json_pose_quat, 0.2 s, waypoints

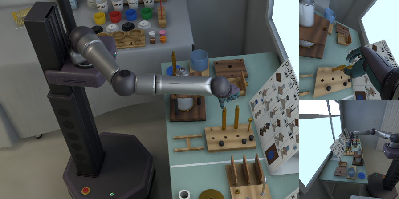R 669 -77 196, 0 0 -100, 26 97 0, 27, tips 15 26 125, 24 68 126, 7 68 125, -10 40 66, -21 39 59. Base. Camera 726 -1293 1490, -21 66 -72, 97 20 -10
{"arm": {"position": [0.669, -0.077, 0.196], "rotation": [0.000, 0.129, 0.992, 0.001], "gripper": 0.027, "thumb": [0.015, 0.026, 0.125], "index": [0.024, 0.068, 0.126], "middle": [0.007, 0.068, 0.125], "ring": [-0.010, 0.040, 0.066], "little": [-0.021, 0.039, 0.059]}, "base": [0.000, 0.000, 0.000]}

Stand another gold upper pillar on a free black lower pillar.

{"arm": {"position": [0.669, -0.078, 0.186]}}
